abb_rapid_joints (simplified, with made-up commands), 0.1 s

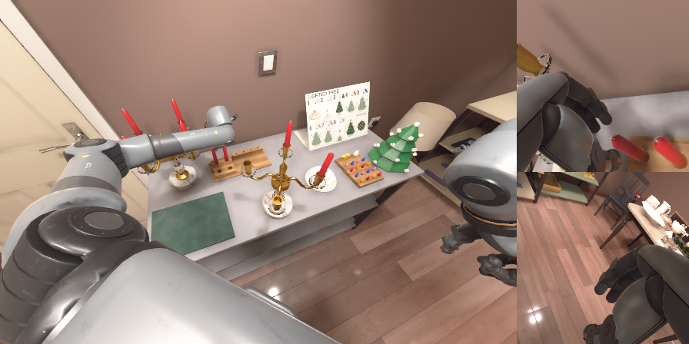R joints 105 91 -96 131 -91 115 -28, 358 -287 340, 0 -5 -100, -13 -99 5, 37, tips 16 20 123, 26 73 124, 6 74 125, -13 41 66. L joints 37 69 -52 92 40 -90 115, 582 478 148, 0 1 -100, -15 -99 -1, 31, tips 17 -23 123, 26 -70 125, 6 -71 124, -13 -40 67. Torso joints 713. Base. Head 24 50. Camera 120 32 684, 59 26 -77, 41 -91 0
T_ROB_R: MoveAbsJ [104.8,90.8,-96.3,130.8,-90.7,114.7,-28.2], v10, fine, tool0;
T_ROB_R: g_MoveTo 37.4;
T_ROB_R: Set_thumb [16.5,19.8,123.3];
T_ROB_R: Set_index [25.9,73.3,124.4];
T_ROB_R: Set_middle [5.6,73.9,124.7];
T_ROB_R: Set_ring [-13.1,40.5,66.5];
T_ROB_L: MoveAbsJ [36.7,68.7,-51.7,92.1,39.8,-89.8,114.7], v10, fine, tool0;
T_ROB_L: g_MoveTo 30.9;
T_ROB_L: Set_thumb [16.6,-23.1,123.1];
T_ROB_L: Set_index [25.6,-70.0,124.8];
T_ROB_L: Set_middle [5.6,-70.9,124.4];
T_ROB_L: Set_ring [-13.1,-40.5,66.5];
Set_torso [713.1];
Set_base [0.0,0.0,0.0];
Set_head [24.4,50.0];

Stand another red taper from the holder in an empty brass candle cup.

T_ROB_R: MoveAbsJ [104.8,90.9,-96.3,131.0,-90.7,114.7,-28.1], v10, fine, tool0;
T_ROB_R: Set_thumb [16.6,19.1,123.3];
T_ROB_R: Set_index [26.2,73.1,124.4];
T_ROB_R: Set_middle [5.6,74.2,124.8];
T_ROB_R: Set_ring [-13.3,40.4,66.0];
T_ROB_L: MoveAbsJ [36.3,66.7,-52.8,89.4,38.2,-88.0,114.9], v150, fine, tool0;
T_ROB_L: g_MoveTo 27.1;
T_ROB_L: Set_thumb [17.6,-27.8,122.6];
T_ROB_L: Set_index [25.7,-66.6,124.3];
T_ROB_L: Set_middle [5.6,-68.1,123.9];
T_ROB_L: Set_ring [-13.1,-40.4,65.1];
Set_base [0.1,0.0,0.0];
Set_head [24.2,50.0];
